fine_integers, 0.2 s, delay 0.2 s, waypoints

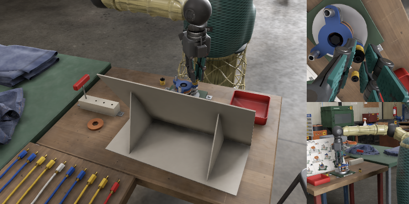R 724 82 118, 0 0 -100, -62 78 0, 17. Camera 1534 290 658, -71 -34 -62, -38 92 -7
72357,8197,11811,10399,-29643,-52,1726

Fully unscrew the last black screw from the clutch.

72322,8202,11726,10283,-29686,-42,2642
